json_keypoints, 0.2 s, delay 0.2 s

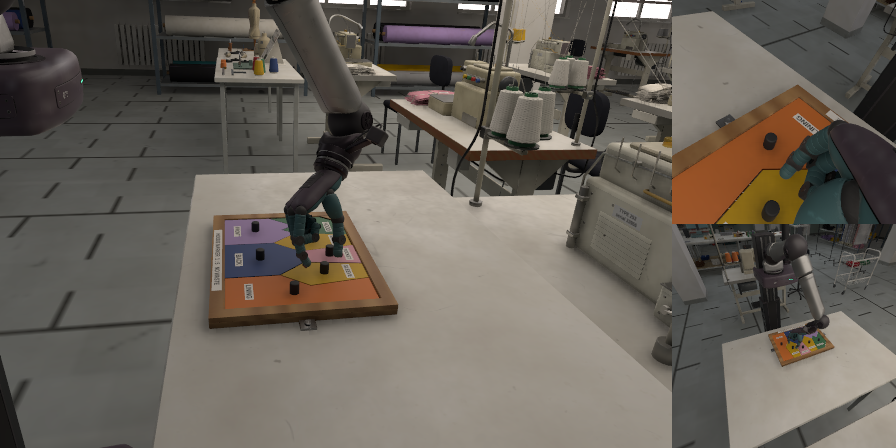R 504 -79 49, 13 -34 -93, -94 -34 -1, 29, tips 15 17 124, 15 77 126, 6 43 74, -10 40 66, -22 39 60. Base. Camera 310 -785 427, 27 87 -40, 96 -27 4
{"arm": {"points": [487.7, -38.5, 161.3, 526.6, -70.8, 49.7, 480.8, -87.1, 49.1], "thumb": [15.2, 16.6, 124.5], "index": [15.2, 77.3, 125.7], "middle": [6.3, 43.3, 74.4], "ring": [-9.8, 40.1, 65.9], "little": [-21.7, 38.7, 59.6]}, "base": [0.0, 0.0, 0.000]}

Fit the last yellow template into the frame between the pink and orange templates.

{"arm": {"points": [444.5, -30.4, 249.3, 485.1, -62.1, 137.8, 435.8, -79.7, 137.1], "thumb": [15.3, 13.8, 124.4], "index": [15.2, 79.5, 125.6], "middle": [6.3, 43.3, 74.5], "ring": [-9.9, 40.1, 65.2], "little": [-20.9, 38.7, 58.9]}, "base": [0.0, 0.1, 0.000]}
